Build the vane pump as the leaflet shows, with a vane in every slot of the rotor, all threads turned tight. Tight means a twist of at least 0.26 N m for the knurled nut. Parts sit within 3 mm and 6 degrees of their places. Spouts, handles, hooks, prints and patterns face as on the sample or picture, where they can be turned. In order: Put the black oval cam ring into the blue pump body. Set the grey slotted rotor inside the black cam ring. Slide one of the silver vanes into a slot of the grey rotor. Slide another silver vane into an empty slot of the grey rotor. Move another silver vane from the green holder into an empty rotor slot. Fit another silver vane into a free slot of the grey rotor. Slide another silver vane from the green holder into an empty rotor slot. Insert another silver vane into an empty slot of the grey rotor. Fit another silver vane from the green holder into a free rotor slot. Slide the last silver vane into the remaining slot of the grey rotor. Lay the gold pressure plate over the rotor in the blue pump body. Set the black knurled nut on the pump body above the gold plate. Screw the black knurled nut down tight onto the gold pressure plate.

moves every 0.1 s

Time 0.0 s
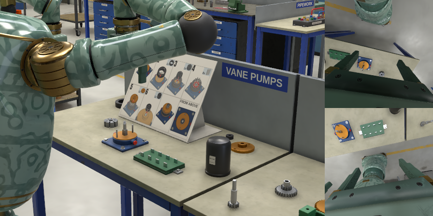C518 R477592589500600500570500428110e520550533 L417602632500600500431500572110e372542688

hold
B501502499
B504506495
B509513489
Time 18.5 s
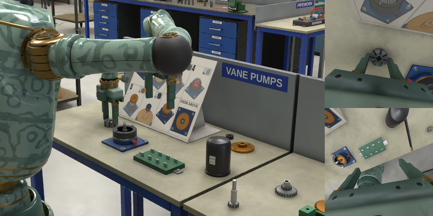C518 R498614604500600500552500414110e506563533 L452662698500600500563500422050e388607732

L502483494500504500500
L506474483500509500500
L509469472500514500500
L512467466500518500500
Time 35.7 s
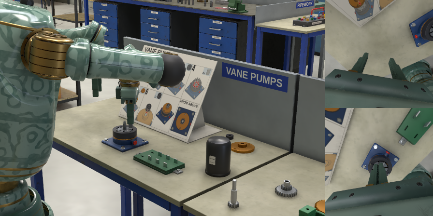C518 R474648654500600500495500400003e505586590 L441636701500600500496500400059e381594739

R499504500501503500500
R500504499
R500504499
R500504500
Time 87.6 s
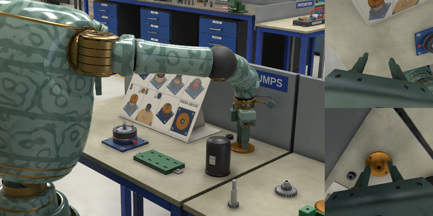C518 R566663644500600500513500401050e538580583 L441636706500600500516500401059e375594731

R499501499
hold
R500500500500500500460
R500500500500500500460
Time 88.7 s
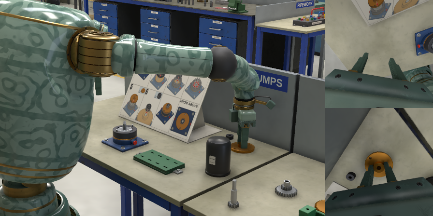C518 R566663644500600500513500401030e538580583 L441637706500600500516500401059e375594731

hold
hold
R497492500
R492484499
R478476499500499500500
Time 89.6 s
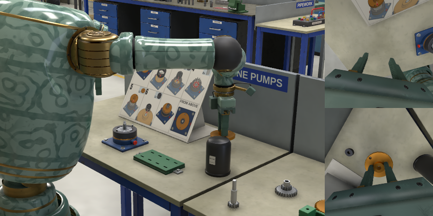C518 R547651642501600500515500401030e540571575 L441636706500600500516500401059e375594731

R451475496500499501500
R451476498500498501500
R450478500
R448481502500499500500
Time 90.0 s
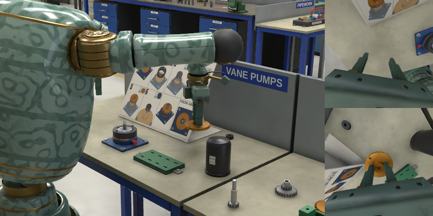C518 R523641641501600500517500401030e540565575 L441637706500600500516500401059e375594731

R447484505501498501500
R447489508
R447492511500499500500
R447496514500499500500
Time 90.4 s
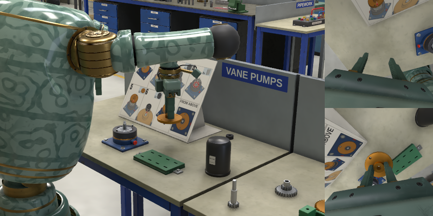C518 R503638644500600500519500402030e539565584 L441637706500600500516500401059e375594731

R448498516500498501500
R448499516500498501500
R449499517
R453500515501499500500
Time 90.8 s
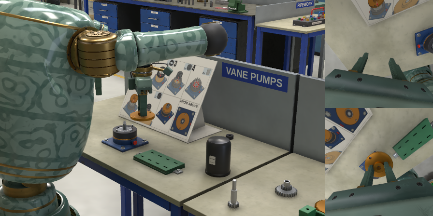C518 R482638650500600500521499402030e532567602 L441637706500600500516500401059e375594731

R460501513
R472503509500499501500
R484504505
R493502502
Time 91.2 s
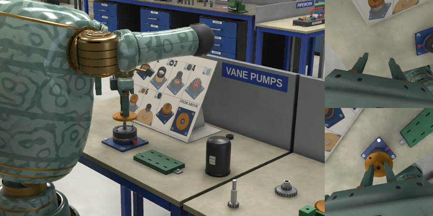C518 R469640654500600500522500402030e526570613 L441637706500600500516500401059e375594731

hold
hold
hold
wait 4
R502498500500501500500
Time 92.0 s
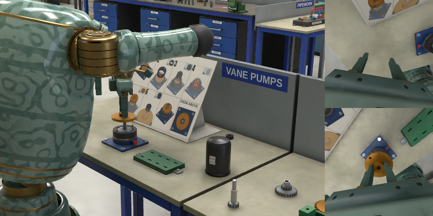C518 R469641655500600500522500402030e526570613 L441637706500600500516500401059e375594731

R502500500
R501502499500501500500
R500503499
R499503500
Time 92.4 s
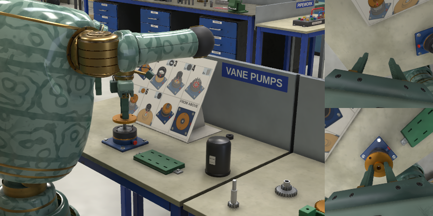C518 R469643655500600500521500402030e526571613 L441637706500600500516500401059e375594731

R499503500
R500503499
R500503499
R500502499
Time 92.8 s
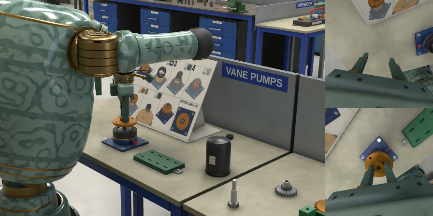C518 R469645655500600500521500402030e526573613 L441637706500600500516500401059e375594731

R499502500
R499503500
R499503499
R500503499
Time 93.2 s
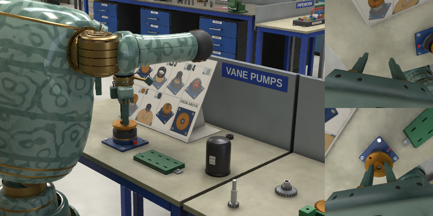C518 R469647655500600500521500402030e525574613 L441637706500600500516500401059e375594731

R500503499
R499503499
R500503499
R500503500
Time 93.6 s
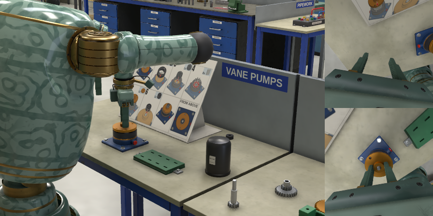C518 R469650655499600500521500402030e525576613 L441637706500600500516500401059e375594731

R500501499
hold
hold
R500497500
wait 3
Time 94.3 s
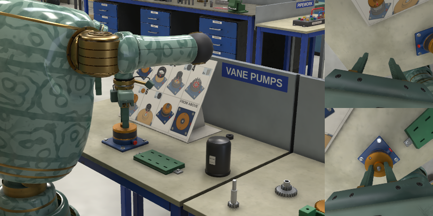C518 R469650655499600500521500402030e525576613 L441637706500600500516500401059e375594731

R500500499500500500515
hold
hold
hold
R499499500
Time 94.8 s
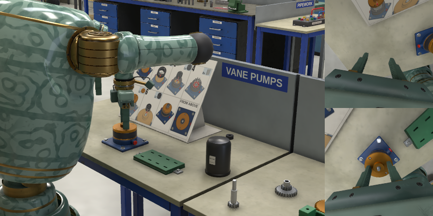C518 R469650655499600500521500402045e525576613 L441637706500600500516500401059e375594731

R499493500
R500487500501501499500
R506488498501510499500
R513492497501521500500
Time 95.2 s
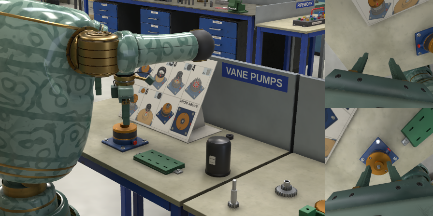C518 R471646654500600501510501401045e526574612 L441637706500600500516500401059e375594731

R518497497502528500500
R521500497503532500500
R521501497503534501500
R522502496502534501500
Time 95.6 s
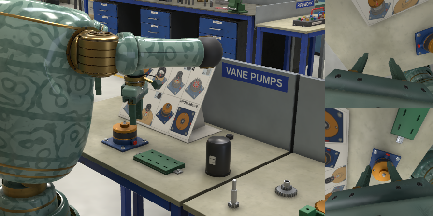C518 R480646653500600504463504407045e531577604 L441637706500600500516500401059e375594731

R522502496502534501500
R521501496503534501500
R522501496503534501500
R522502496503534501500
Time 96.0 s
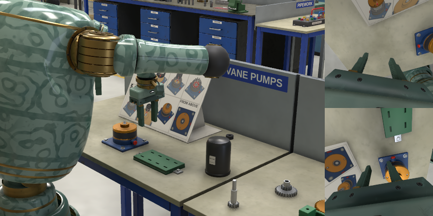C518 R490647652501600508422506438045e535581594 L441636706500600500516500401059e375594731

R522502496503534502500
R521501496503533502500
R522501495503534503500
R522501495503534503500
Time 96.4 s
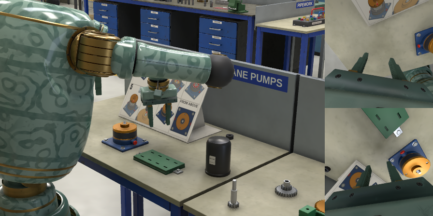C518 R499648650502599511401503485045e537585585 L441637706500600500516500401059e375594731

R522502495503534503500
R521501495503533503500
R522501495503533504500
R522501494503534504500
